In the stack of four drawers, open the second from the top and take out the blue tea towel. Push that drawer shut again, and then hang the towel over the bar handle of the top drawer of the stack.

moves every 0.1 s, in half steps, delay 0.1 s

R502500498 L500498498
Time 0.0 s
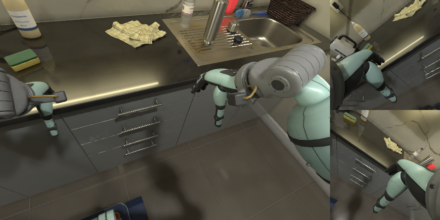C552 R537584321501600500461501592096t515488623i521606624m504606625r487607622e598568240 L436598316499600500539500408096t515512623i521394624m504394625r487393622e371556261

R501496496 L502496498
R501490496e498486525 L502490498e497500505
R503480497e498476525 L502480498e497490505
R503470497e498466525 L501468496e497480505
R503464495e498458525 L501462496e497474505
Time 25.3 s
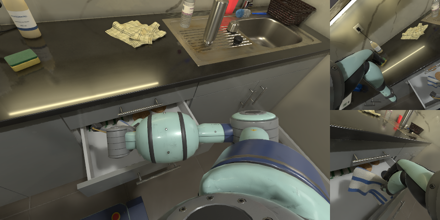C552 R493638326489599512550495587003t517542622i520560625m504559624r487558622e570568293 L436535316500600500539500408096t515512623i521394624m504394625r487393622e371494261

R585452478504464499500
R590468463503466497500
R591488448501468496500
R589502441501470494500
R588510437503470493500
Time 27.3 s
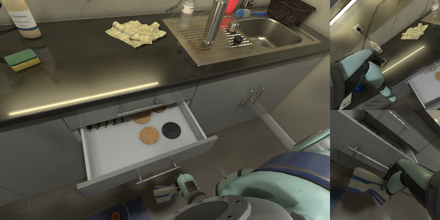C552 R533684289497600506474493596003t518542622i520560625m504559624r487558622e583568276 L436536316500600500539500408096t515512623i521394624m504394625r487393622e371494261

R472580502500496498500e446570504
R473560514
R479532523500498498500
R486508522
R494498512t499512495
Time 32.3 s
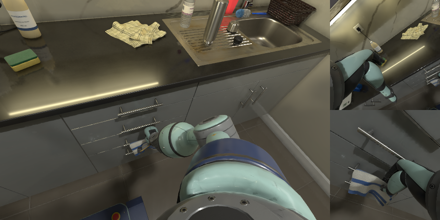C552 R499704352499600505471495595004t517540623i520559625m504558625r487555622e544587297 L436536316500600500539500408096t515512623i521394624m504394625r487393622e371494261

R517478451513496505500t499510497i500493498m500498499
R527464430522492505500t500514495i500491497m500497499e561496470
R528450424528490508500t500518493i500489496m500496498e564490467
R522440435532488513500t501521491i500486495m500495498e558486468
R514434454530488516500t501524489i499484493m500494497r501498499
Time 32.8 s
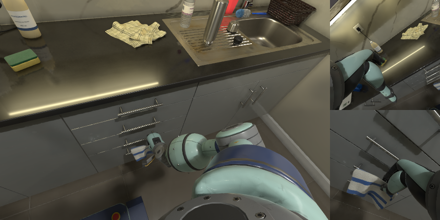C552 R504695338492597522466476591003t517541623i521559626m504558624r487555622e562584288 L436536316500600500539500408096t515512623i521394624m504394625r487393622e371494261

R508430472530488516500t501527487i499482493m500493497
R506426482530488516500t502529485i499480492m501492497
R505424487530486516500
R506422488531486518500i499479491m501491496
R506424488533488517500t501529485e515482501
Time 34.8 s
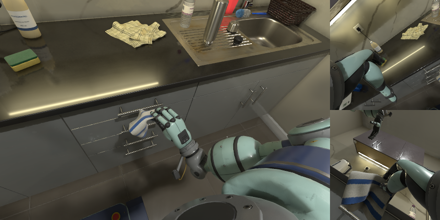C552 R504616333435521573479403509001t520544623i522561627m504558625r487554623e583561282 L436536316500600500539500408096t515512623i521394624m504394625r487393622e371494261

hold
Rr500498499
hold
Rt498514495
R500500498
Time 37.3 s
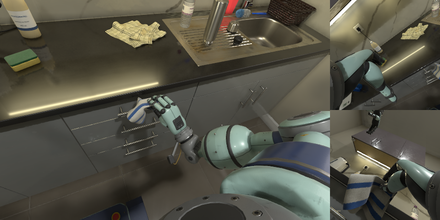C552 R499616346435521573479403509002t518542624i521560626m504557625r487553622e579564286 L436536316500600500539500408096t515512623i521394624m504394625r487393622e371494261

R484508547
R489518533t498514494
R494520518i500487496
R497514507
R500508500
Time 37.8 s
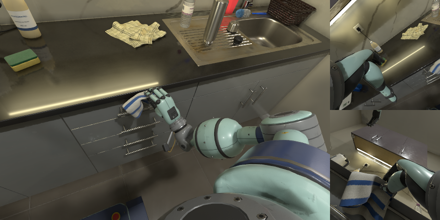C552 R496620355435521573479403509002t518541624i521560626m504557625r487553622e574569289 L436536316500600500539500408096t515512623i521394624m504394625r487393622e371494261

hold
hold
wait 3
R497500497506500499500
R493504495516498496500
R489508496523498493500
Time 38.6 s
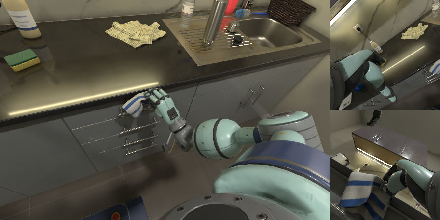C552 R496621355435519574478403506002t518541624i521559626m504557625r487553622e572571289 L436536316500600500539500408096t515512623i521394624m504394625r487393622e371494261

R489510496526498490500
R489514496523498493500
R493518497517498494500
R495516497
R497510497504500499500
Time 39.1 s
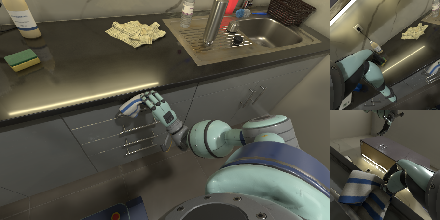C552 R493625355434509575472405487002t518541624i521559627m504557625r487553622e566577291 L436536316500600500539500408096t515512623i521394624m504394625r487393622e371494261

R499504496
hold
hold
hold
R502498498500500498500
R502504498495502497500
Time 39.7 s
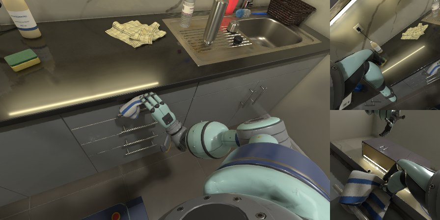C552 R493626355434508575472405486002t518541624i521559627m504557625r487553622e565577291 L436536316500600500539500408096t515512623i521394624m504394625r487393622e371494261

R503508497487506497500
R505514497479512497500
R507516496474514496500
R505514495472514494500
R503510495470514495500t499518493i499486495m500495498
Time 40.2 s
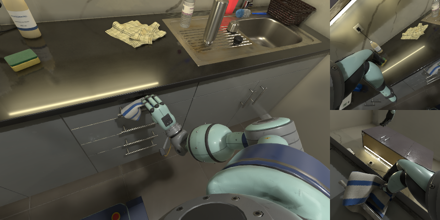C552 R494630355442524578468405505002t518541624i521559626m504557625r487553622e569575289 L436536316500600500539500408096t515512623i521394624m504394625r487393622e371494261

R503508495470516495500t499516494i500487495
R503508495470516495500t499520492i500485494
R502508498468514495500t499518493i500486495
R502508500468512495500t499517494i499487496
R502508498470512495500t498515494i499488496m500496498e502484510
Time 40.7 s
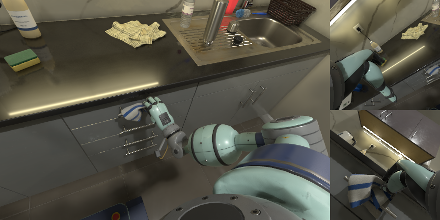C552 R495634355455549574466413537002t518541624i522559626m504556625r487553622e575570287 L436536316500600500539500408096t515512623i521394624m504394625r487393622e371494261

R502508500468512495500t499517493i498487495m500495498r501498500
R502510502469514497500t498516494
R502510502472516496500t499519492i499486495m501494498
R499514504480518494500t499516494i500488496m501496498r500498499
R498516509488520494500
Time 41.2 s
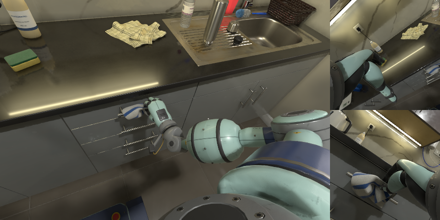C552 R496639355468571563470430564002t518540625i521558626m504556625r487552622e577565288 L436536316500600500539500408096t515512623i521394624m504394625r487393622e371494261

R496514509495518495500
R497510507499514496500
R500506502
R502504498500502498500t499518493i499487495m500495498
Rt500522491i499485494m500494497
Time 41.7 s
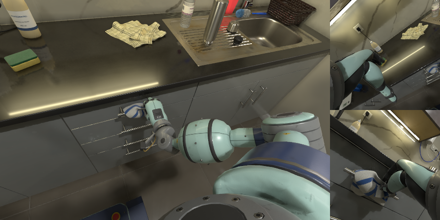C552 R495641357476573564475432569002t518540625i521559626m504556625r487552622e574569288 L436536316500600500539500408096t515512623i521394624m504394625r487393622e371494261

R502500500t500525489i499483493m500493497
Rt501528487i499481492m500492496
Rt501531484i499479491m501491496
R500500502500496500500
R499498504500492498500
R499498504498488498500t498530485i493482492m500492496
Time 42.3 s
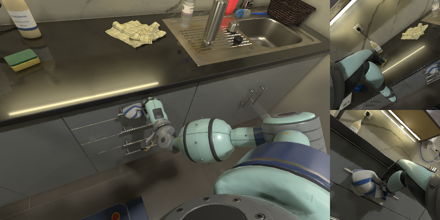C552 R495641358475573564474432568001t522540625i528557626m505555625r487552622e575568289 L436536316500600500539500408096t515512623i521394624m504394625r487393622e371494261

R499500504498488498500
hold
Rt499529486
R502500498500498500500
hold
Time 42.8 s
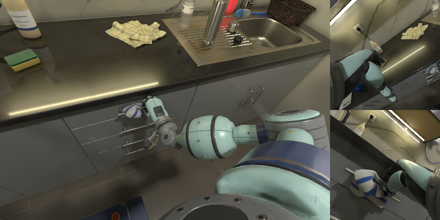C552 R495641359472574561469433567001t519541624i522558626m504555625r487551622e575567289 L436536316500600500539500408096t515512623i521394624m504394625r487393622e371494261

hold
Rt499528486
Rt498521490i498486494m500496497r500502500
Rt497504497i498497498m500503499r500509500
Rt496490500i499505499m500509500r500511500
Rt496487501i499506500m500509501
Rt497487501i500506500m500507501r500507500
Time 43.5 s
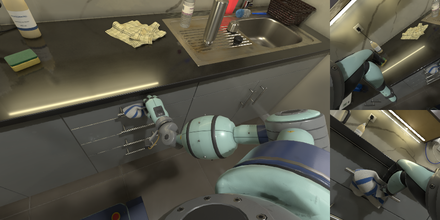C552 R495641359472574561469433567014t516534624i521563625m504563625r487561622e575566289 L436536316500600500539500408096t515512623i521394624m504394625r487393622e371494261

Rt499494500i500503500m500502500
Rt500499500
Ri500499500
Ri500499500
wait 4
R500496500
hold
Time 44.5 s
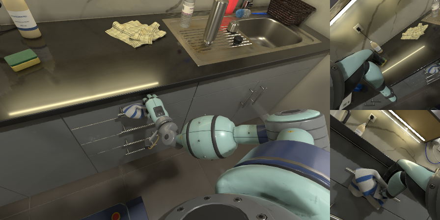C552 R495641359472574561469433567022t515528625i521565625m504565625r487566622e575566289 L436536316500600500539500408096t515512623i521394624m504394625r487393622e371494261

hold
Rm500501501
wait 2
R503498495m499501500
R504496491t500499500i500501500m499502500r500501500
R505494487t500496500i500504500m500505500r500504500
R508492482t500493500i500508500m500507500r500507500
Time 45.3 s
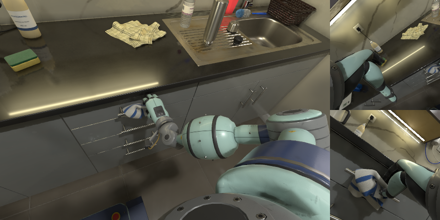C552 R495640358472574561469433567025t515527625i521566625m504567626r487567622e576566288 L436536316500600500539500408096t515512623i521394624m504394625r487393622e371494261

R508488480t500490500i500510500m500509500r500510500
R506486482t500489500i500511500m500510500r500511500
R507484484t500489500i500511500m500511500r500511500
R508482482t500489500i500511500m500511500r500511500
R513476466
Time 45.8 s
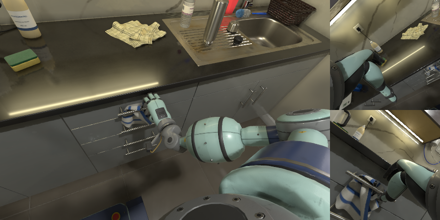C552 R497636353472574561469433567057t515511625i521583625m504583626r487584622e579563286 L436536316500600500539500408096t515512623i521394624m504394625r487393622e371494261

R522468452
R527464438
R531462427
R532462423
R530464425
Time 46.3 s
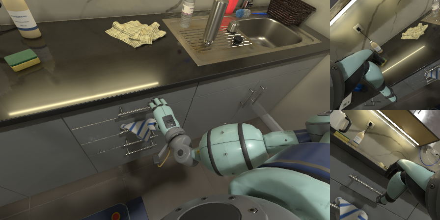C552 R503628339472574561469433568064t515507625i521587625m504586626r487587622e586555281 L436536316500600500539500408096t515512623i521394624m504394625r487393622e371494261

R525470439
R520478454
R513488475
hold
hold
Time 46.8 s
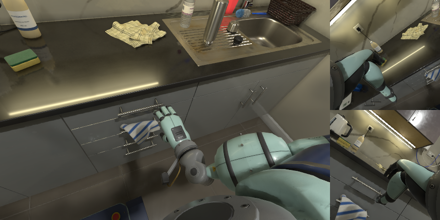C552 R508621327472574561470433568064t515507625i521587625m504586626r487587622e591546276 L436536316500600500539500408096t515512623i521394624m504394625r487393622e371494261

hold
hold
R502500498
hold
hold
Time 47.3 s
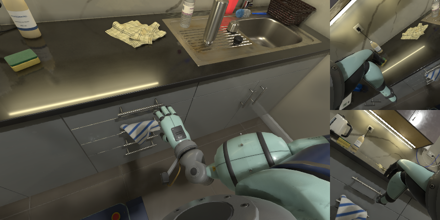C552 R508622327472574561470433568064t515507625i521587625m504586626r487587622e591546276 L436536316500600500539500408096t515512623i521394624m504394625r487393622e371494261

R502500498500500498500
hold
hold
hold
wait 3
R502502498 L502502498
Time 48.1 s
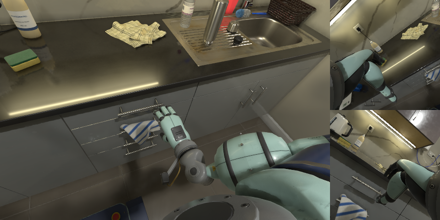C552 R508622327472575561469433568064t515507625i521587625m504586626r487587622e591546276 L436536316500600500539500408096t515512623i521394624m504394625r487393622e371494261

R502510498e492518510 L501508496e497522505
R501522496e494528510 L503520495e497532505
R502530498e495540507 L502530498e499544504
R502538498e495548505 L502538498e499552504
R502546498e493556506 L502546498e497558505
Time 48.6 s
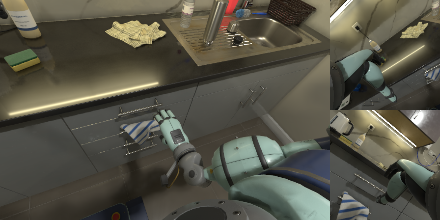C552 R508629327472575561469433568064t515507625i521587625m504586626r487587622e591553277 L436543316500600500539500408096t515512623i521394624m504394625r487393622e371501261

R502554498e492560508 L502552498e495560507
R502548498e494556508 L501546496e495556507
R502538498e495546505 L501536496e497550505
R502532498e495542505 L502532498e498546502
R502536498e495546505 L502536498e498550502
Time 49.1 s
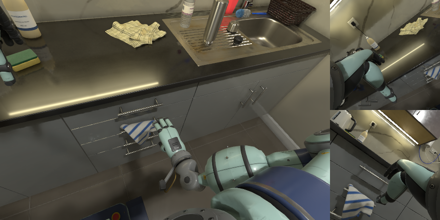C552 R508641327472574561469433568064t515507625i521587625m504586626r487587622e591565277 L436555316500600500539500408096t515512623i521394624m504394625r487393622e371512261

R502542498e495552505 L502542498e497556505
R500540498e495550505 L502540498e497554505
R500540498e495550505 L502538498e497552505
R502538498e495548505 L503536495e499550504
R501540496e495548505 L503538495e497552505
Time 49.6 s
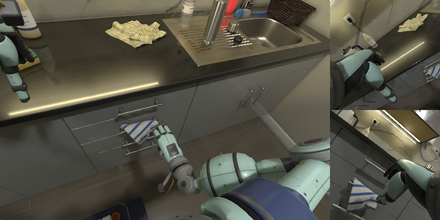C552 R508651327472575561469433568064t515507625i521587625m504586626r487587622e591574277 L436565316500600500539500408096t515512623i521394624m504394625r487393622e371522261

R502538498e495546505 L502538498e497550505
R502536498e495544505 L502536498e497548503
R502536498e495544505 L502536498e497548503
R502538498e495546505 L501536496e497550505
R502534498e495544505 L502534498e497548503
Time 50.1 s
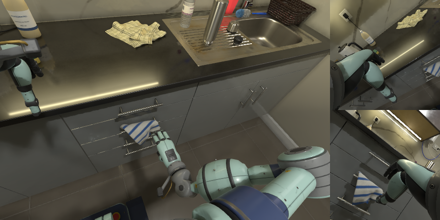C552 R508663327472574561469433568064t515507625i521587625m504586626r487587622e591587277 L436577316500600500539500408096t515512623i521394624m504394625r487393622e371534261

R502538498e495548505 L502538498e497550503
R502540498e495548505 L502538498e497552505
R500538498e495548505 L502538498e497550505
R500536498e495546505 L502536498e497548503
R502536498e497544505 L501534496e497550503
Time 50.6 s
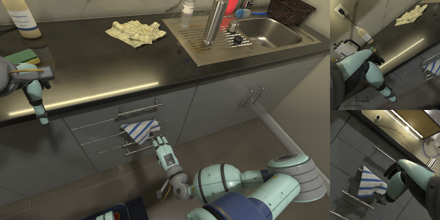C552 R508673327472575561469433568064t515507625i521587625m504586626r487587622e591597277 L436587316500600500539500408096t515512623i521394624m504394625r487393622e371545261

R502528500e498540502 L501528496e498546502
R502518500e498530502 L502518498e498534502
R502508498 Le498522502
hold
hold
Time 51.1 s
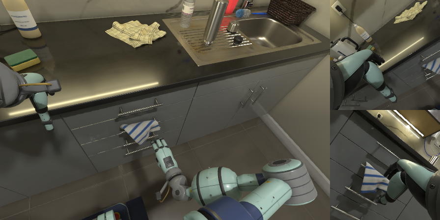C552 R508678327472575561469433568064t515507625i521587625m504586626r487587622e591602277 L436591316500600500539500408096t515512623i521394624m504394625r487393622e371550261

hold
hold
R502508500507498494500i500499500m500499500r500499500
R500516502513498487500t500504500i500495500m500495500r500496500
R501526506518498481500r500495500
R500530508521496477500i500496500r500495500
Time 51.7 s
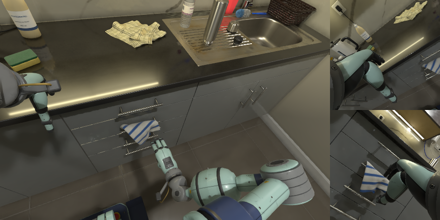C552 R508680327476572565464431563060t515509625i521584625m504584626r487585622e590606278 L436591316500600500539500408096t515512623i521394624m504394625r487393622e371550261

R500532510525496474500t500500499i500499500
R502534510525496474500t500507499i500495499m500497499
R502534508524496472500t499500500i500499500m500499500
R502534508524496472500t500501500
R500534508525496474500
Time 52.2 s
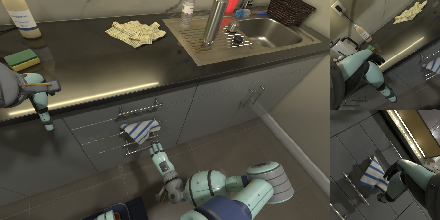C552 R509689331490560580444430545052t515513624i521580625m504580625r487581622e585617280 L436592316500600500539500408096t515512623i521394624m504394625r487393622e371550261

R500532510523496474500
R502532510523496474500e471536515
R503532512524498472500
R501530512524498472500
R502530510522500472500
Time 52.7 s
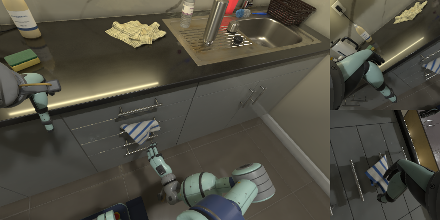C552 R509697335500541591426438528053t515513624i521581625m504581626r487581622e579626282 L436592316500600500539500408096t515512623i521394624m504394625r487393622e371550261

R504528509523500474500
R502526510523500474500
R503526512522502472500
R505524511522504472500
R505522511522504472500
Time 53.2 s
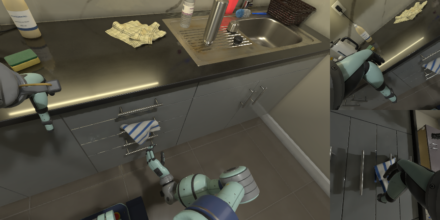C552 R510704338508519598413454516053t515513624i521581625m504581626r487581622e572635282 L436592316500600500539500408096t515512623i521394624m504394625r487393622e371550261

R503522512522504472500
R503522512522504472500
R505522511522504472500
R505522513522504472500
R505522513522504472500
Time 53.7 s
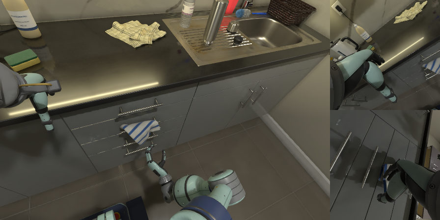C552 R511709341513497599404473512053t515513624i521581625m504581626r487581622e566641281 L436592316500600500539500408096t515512623i521394624m504394625r487393622e371550261

R505520513522504472500
R505520513523506474500
R505520513523506474500
R505520511521504475500
R506516509517504478500
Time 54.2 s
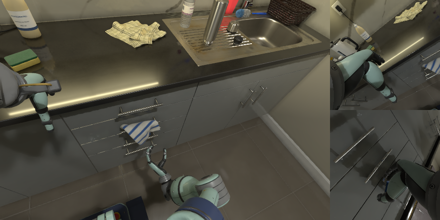C552 R513714345513472595401496512053t515513624i521581625m504581626r487581622e557650280 L436592316500600500539500408096t515512623i521394624m504394625r487393622e371550261

R504510507513504485500
R501504504506502492500
hold
hold
hold
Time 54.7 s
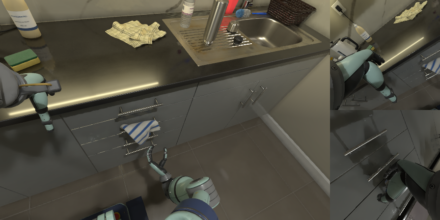C552 R513717347511461591401507514053t515513624i521581625m504581626r487581622e551654279 L436592316500600500539500408096t515512623i521394624m504394625r487393622e371550261

hold
hold
R500496498
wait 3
R500498498505502493500
R498498498509506484500
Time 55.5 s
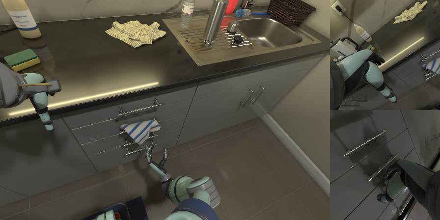C552 R513717347511461591401507515053t515513624i521581625m504581626r487581622e551654279 L436592316500600500539500408096t515512623i521394624m504394625r487393622e371550261

R496498499513508476500
R495498497517510474500
R495498497518510471500
R495498497518510469500
R493500497518510469500
